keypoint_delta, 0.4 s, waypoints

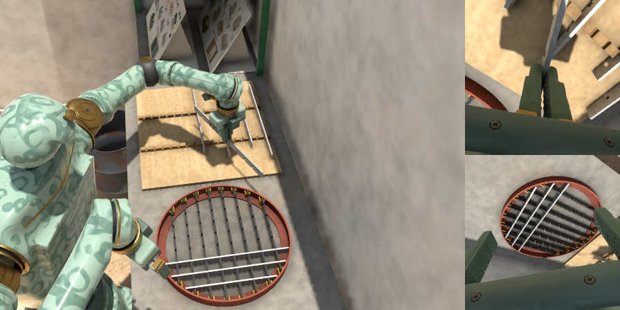R -158 864 502, 14 96 24, -80 -3 60, 110. L 16 1075 1064, 0 100 1, 80 -1 60, 5. Base. Camera 1176, 2 74 68, 100 -3 0

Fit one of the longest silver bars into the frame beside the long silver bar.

R500500499499500501499500501 L517501351490499502512499496 B500500500
